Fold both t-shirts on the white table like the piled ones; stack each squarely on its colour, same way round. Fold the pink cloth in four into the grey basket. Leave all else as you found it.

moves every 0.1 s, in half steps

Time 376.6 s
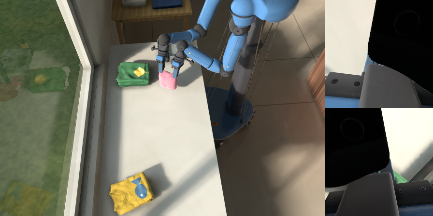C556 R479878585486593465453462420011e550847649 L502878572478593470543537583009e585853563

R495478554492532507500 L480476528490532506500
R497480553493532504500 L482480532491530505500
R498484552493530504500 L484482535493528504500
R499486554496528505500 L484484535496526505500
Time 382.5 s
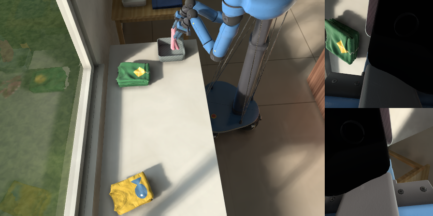C556 R504868684451587493413450498010e605853686 L505868658450587502586550508009e574851596

R507520500 L507520500
R508526502 L507526500
R508528505 L508528502
R509530504 L508532502
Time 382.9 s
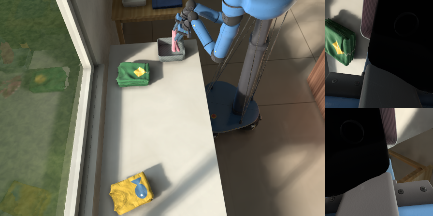C556 R506875684451587493413450498010e608853686 L507875658450587502586550508009e576852594

R508532502 L507532500
R503534501 L504532500
R503534501 L503534501
R501534502 L502536499499502498500
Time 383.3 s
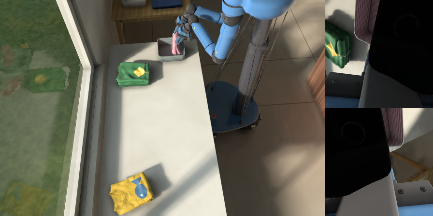C556 R507882685451587493413450498010e612853686 L508882658450587502586550508009e577852592

R500534500501500497500 L499536498
R500532500500500496500 L497532499500502496500
R497532499500502493500 L497530499500502493500
R491530501501502490500 L492530498501500490500
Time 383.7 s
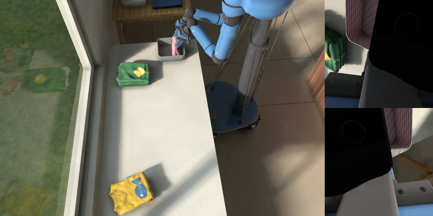C556 R506890684454589493411454498010e612853686 L507890658454589502589546507009e578852591

R484526500499500487500 L486528499499500487500
R477526500499500482500 L477526500500502484500
R472526500502500480500 L471526498500502481500
R471526498502500480500 L471526498501502478500
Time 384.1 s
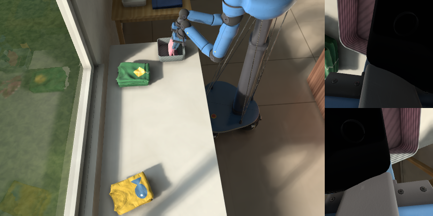C556 R502895684464593493407464497010e601852686 L503895658463593503593536507009e573851594

R472526500501500478500 L473526497501502478500
R472528500501498478500 L473528497501502478500
R472528500501498478500 L471528498501502478500
R474528499501500478500 L474528499499500479500
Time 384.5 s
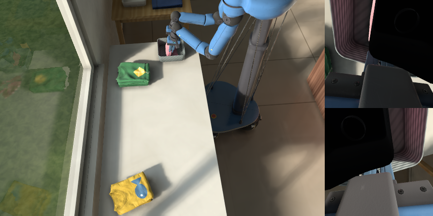C556 R494902684481598494402481496010e587850686 L496902658481598504598519506009e566849599

R474526499501500478500 L476528498499500479500
R477524500501500478500 L477526497501502478500
R478522499501498478500 L480522498501502478500
R483520498500498481500 L483520498500502481500
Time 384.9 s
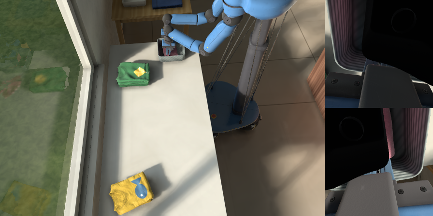C556 R489908684497600494400497495010e572844686 L491908657497600505600503505009e556846604

R486518499502500483500 L486518499500500481500
R487518501502500483500 L486518499500500484500
R488516500502500483500 L488516500500502484500
R491514501501500486500 L490514499501502486500
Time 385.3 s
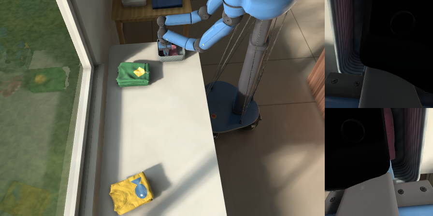C556 R486911683510599495401509495010e560837686 L488911657509599505599491504009e548841608

R491510501500498488500 L492510498500500488500
R496506500500498493500 L496506500500500493500
R498504501 L499504498
hold
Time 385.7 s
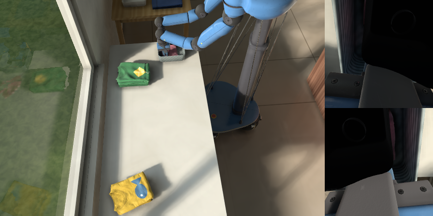C556 R486912683514599495401514494010e554833686 L487912657513599506599486504009e544839609

hold
R501494502501502506500 L502494499499498505500
R503484501500502512500 L502486499498498513500
R504478500500500516500 L503478498498498517500
